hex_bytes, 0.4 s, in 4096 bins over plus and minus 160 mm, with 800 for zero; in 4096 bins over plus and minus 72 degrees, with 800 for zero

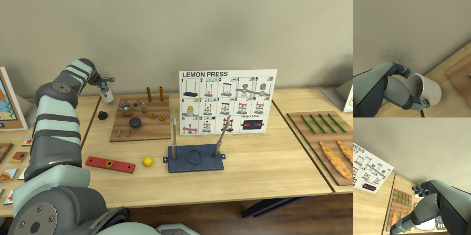R 399 103 243, 0 100 0, 44 0 90, 81, tips 13 -10 103, 18 89 104, 3 90 105, -11 90 102. L -390 540 656, -1 100 0, 30 0 -96, 52, tips 13 -4 105, 20 -68 106, 5 -68 105, -8 -35 47. Base. Head 26 49. Camera 1478, 0 76 65, 100 0 0

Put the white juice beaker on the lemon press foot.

7FE7F87FD8008008000008008008008008008008008008008008008009199363C78048108D78A8800800800800800800800800800800800800800800800800800
